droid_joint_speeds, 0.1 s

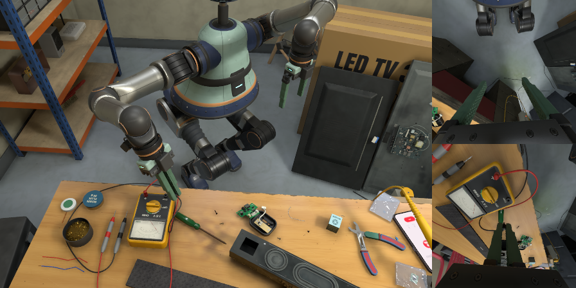R joints 135 80 -110 80 99 -94 -14, 444 -520 822, 37 10 -93, -26 97 0, 7. L joints 125 3 -97 71 125 -97 69, 410 -28 854, 0 0 -100, 0 100 0, 80. Torso joints 39. Camera 868 -744 1521, -51 44 -74, 65 76 0

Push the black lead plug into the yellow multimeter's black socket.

[0.05, 0.29, 0.14, 0.12, 0.05, -0.31, -0.63, 1.00, 0.00, 0.01, 0.00, 0.00, 0.00, 0.00, 0.00, 0.00, 0.000]
